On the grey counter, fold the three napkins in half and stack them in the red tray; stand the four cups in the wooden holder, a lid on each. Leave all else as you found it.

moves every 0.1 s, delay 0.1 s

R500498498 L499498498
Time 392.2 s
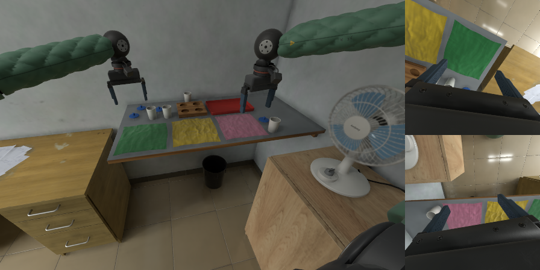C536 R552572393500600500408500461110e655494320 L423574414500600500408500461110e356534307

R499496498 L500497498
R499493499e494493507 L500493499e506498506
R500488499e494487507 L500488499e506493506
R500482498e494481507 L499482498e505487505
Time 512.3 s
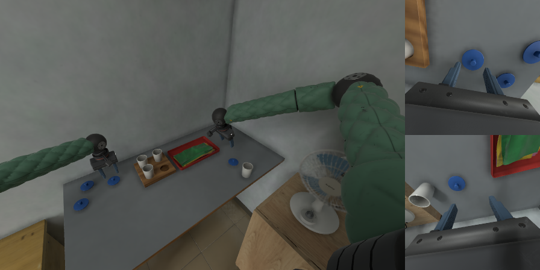C536 R539652441528594521441499581074e622546370 L377673396500600499419500441050e335585280

L500499498501500500497
hold
L500498499500500500497
hold
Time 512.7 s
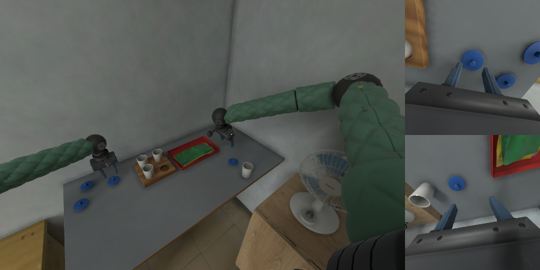C536 R539652441528594521441499581074e623546370 L377673396500600500419500441044e335585280

L499499499500500500497
Re486493507
Re480484509
Re478479509
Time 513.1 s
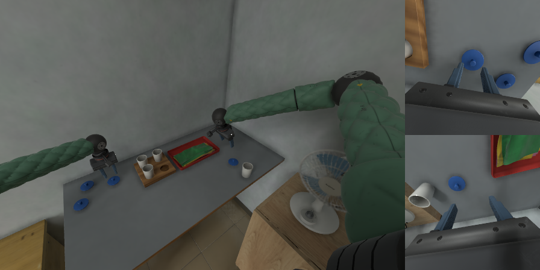C536 R538652441528594521442499581074e620541370 L377673396500600500419500441041e335585279

Re477480509
Re475479509
Re473479509
Re475483508
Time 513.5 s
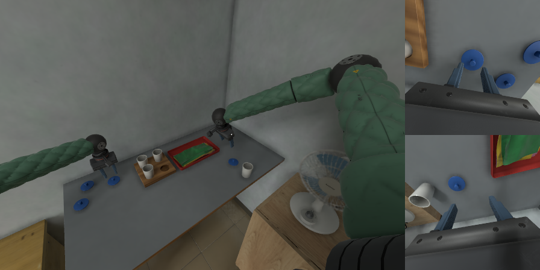C536 R539652441528594521441499581074e614531372 L377673396500600500419500441041e335585279

hold
hold
R509499489499500500500e508515500
R518500480e526527493
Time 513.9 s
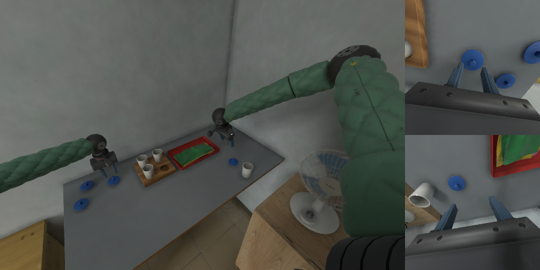C536 R540652440528594520441500581074e615529371 L377673396500600500419500441041e335585279

R527503472e539538486 L501498498
R531503468e544541480
R533504466e544543476
R532505465e539535475
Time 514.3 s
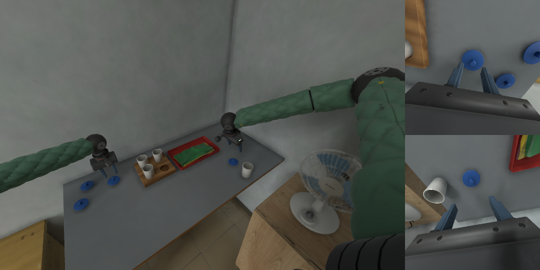C536 R552654427527594520441500581074e637545360 L377672396500600500419500441041e334585279

R527507468e529524479
R522508471e521520483
R518510475499500499500e514517488
R515513478e508511493
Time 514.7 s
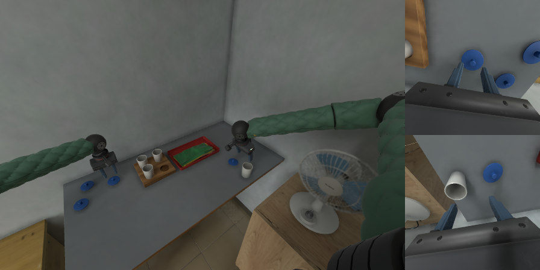C536 R563658416528594520441500581074e650554350 L376673396500600500419500441041e334585280

R511513483
R508511487
R504506492
R501501496
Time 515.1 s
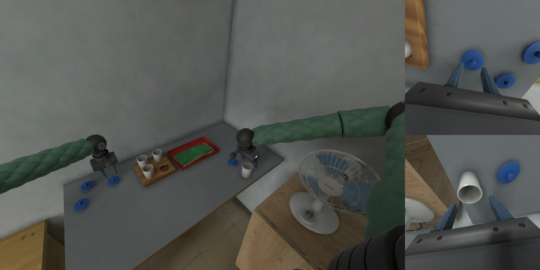C536 R566664410528594519441501581074e653557347 L376673396500600500419500441041e334585280

hold
hold
R499502498
R500506498
R500510499
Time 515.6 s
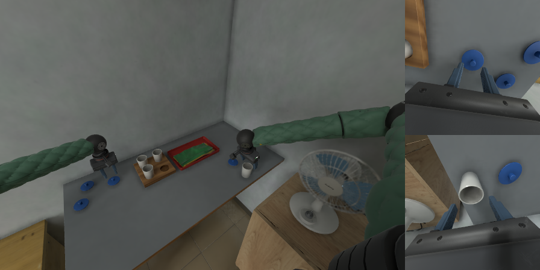C536 R566665410528594519441501581074e653557347 L376673396500600500419500441041e335585280

R499512499
R498513498
R499512498
R499509498
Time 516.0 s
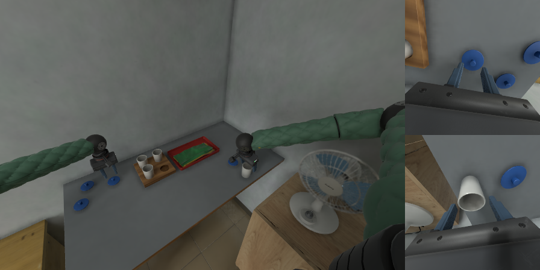C536 R566671410528594519441501581074e651559349 L376673396500600500419500441041e335585280

R499506498
hold
hold
hold
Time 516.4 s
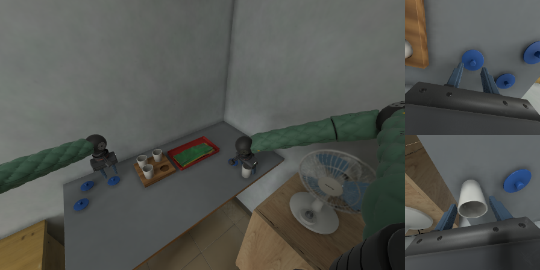C536 R566674410528594519441501581074e650560350 L377673396500600500419500441041e335585280

R500498499500500500497
hold
R499499499500500500497
hold
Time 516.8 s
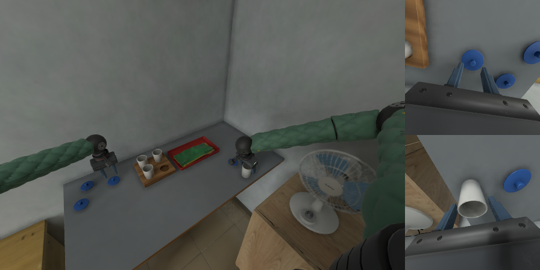C536 R566674410528594519441501581068e650560350 L376673396500600500419500441041e335585280

R500498498501500500497
hold
R500498498500500500497
hold
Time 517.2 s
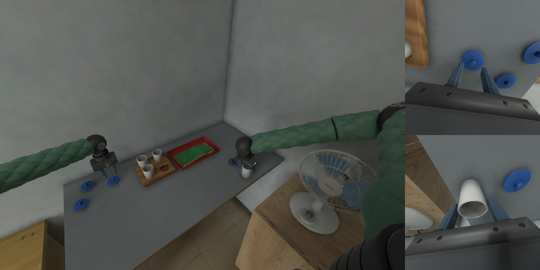C536 R566674410528594520441500581062e650560349 L377673396500600500419500441041e335585280

R499498499500500500497
hold
R500498499500500500497
hold
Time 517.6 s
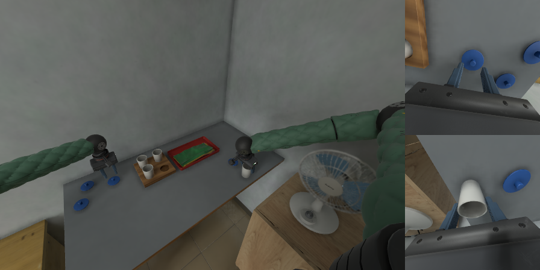C536 R566674410528594519441500581057e650560349 L377673396500600500419500441041e335585280

R500498498500500500497
hold
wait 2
R498493499
R497488499e493496507
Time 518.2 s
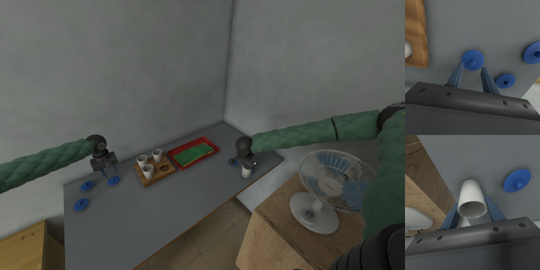C536 R566673410528594519441501581057e650560349 L377673396500600500419500441041e335585280

R496483498e494494506
R495482498
R493483499
R491487499
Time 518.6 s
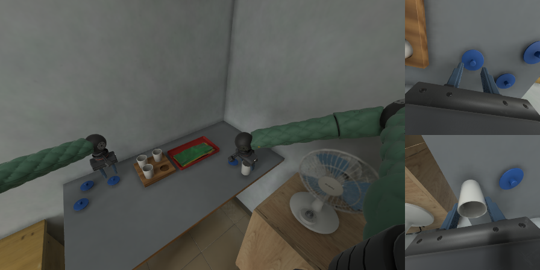C536 R564667410528594519441500581057e651557349 L376673396500600500419500441041e334585280

R485490499
R478492499
R469492499
R464492500e467498528
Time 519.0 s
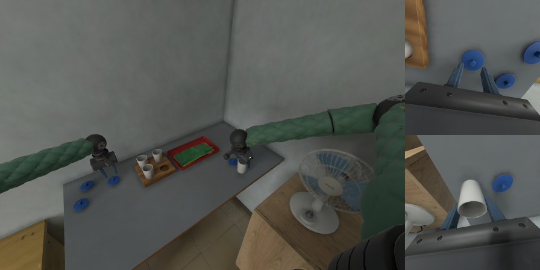C536 R555663410528594519441501581057e645556354 L376673396500600500419500441041e334585280

R458492500e463496530
R453493500e457498532
R450494501e454499532
R449494502
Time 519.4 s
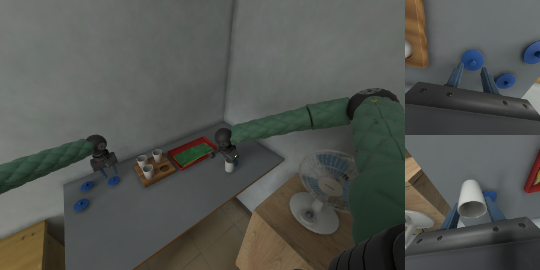C536 R535662411528594519441501581057e630554366 L377673396500600500419500441041e335585280

R448494501
R449495501
R451496501
R454497501e451504521
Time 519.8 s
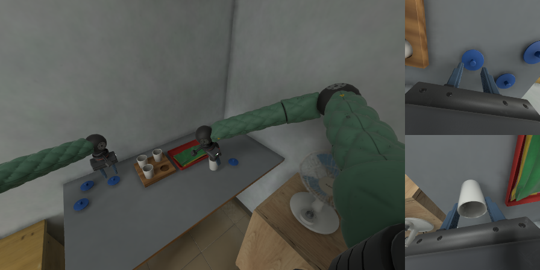C536 R514660412528594519442501581057e612555376 L377673396500600500419500441041e335585280

R456498501e452504519
R460497502e457505516
R460498501e456505514
R460498501
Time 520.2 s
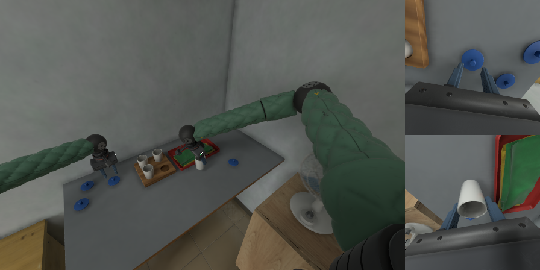C536 R495660413528594519442501581057e594556382 L377673396500600500419500441041e335585279

R459499502
R459499502
R458499501
R460500502
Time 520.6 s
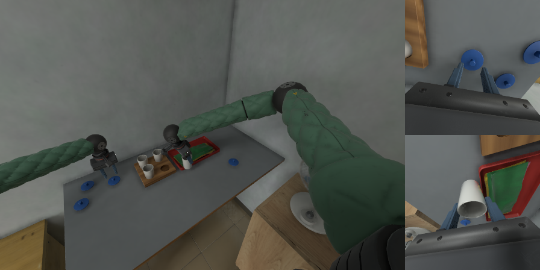C536 R477661414528594519442501581057e578558386 L377673396500600500419500441041e335585279

R462500502
R463500502
R466500502
R470501501e462509501
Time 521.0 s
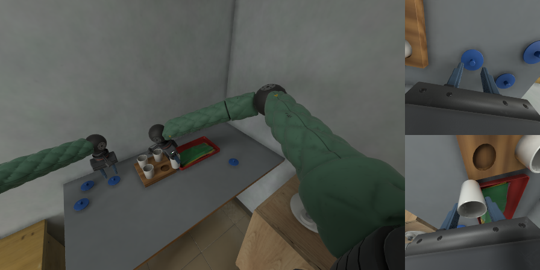C536 R461661415528594519442501581057e563560387 L378673396500600500419500441041e336585279

R474501501e466507500
R479500502
R484501502
R489502501
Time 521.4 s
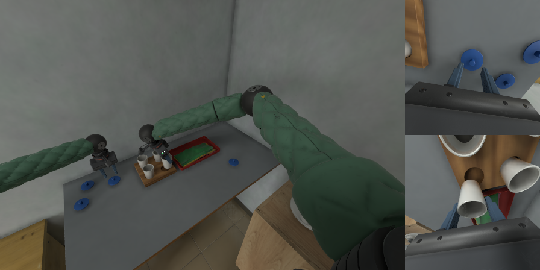C536 R451662416528594519442501581057e552561387 L378673396500600500419500441041e336585279

R493503501
R495504500
R497505500
R499504500
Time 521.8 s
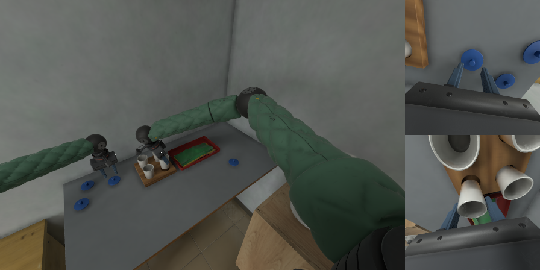C536 R448665417528594519441501581057e549563387 L378673396500600500419500441041e336585279

hold
R501500499
hold
hold
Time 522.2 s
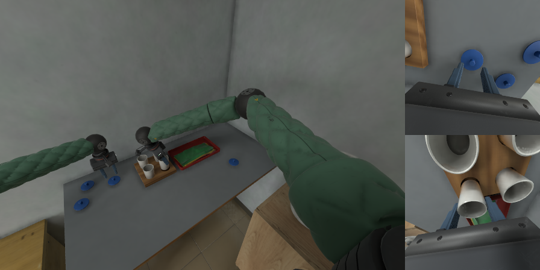C536 R448666417528594519441501581057e549564387 L378673396500600500419500441041e336585279

hold
hold
R502498500
R503498500
R503498500
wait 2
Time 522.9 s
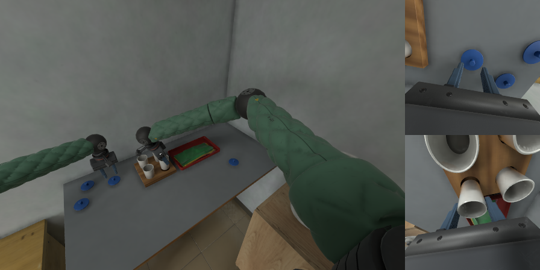C536 R448666417528594519441501581057e549564387 L378673396500600500419500441041e336585279

R501502499
R501505499
R502507499
R502507499
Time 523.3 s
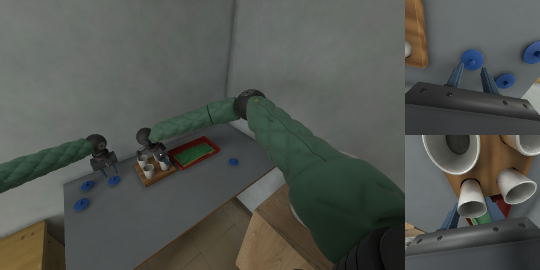C536 R448668417528594519441501581057e549565387 L378673396500600500419500441041e336585279

R502507499
R501505500
R501503500
R501502499
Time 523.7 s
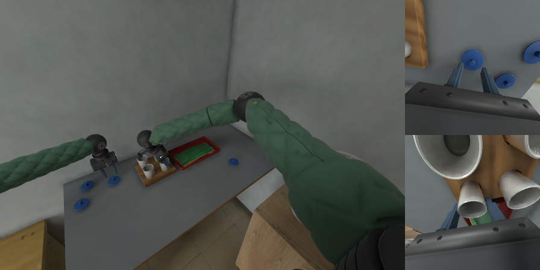C536 R448671417528594519441501581057e548567387 L378673396500600500419500441041e336585279

hold
hold
R501500499500500500517
hold
hold
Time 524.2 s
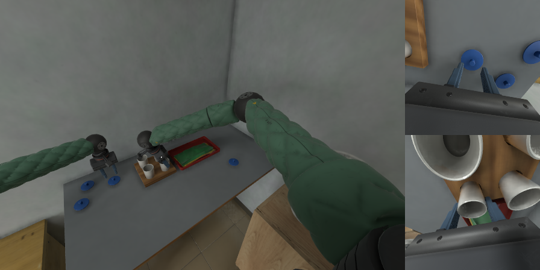C536 R448672417528594519441501581072e548567387 L378673396500600500419500441041e336585279

hold
hold
hold
R501489498
R500481498
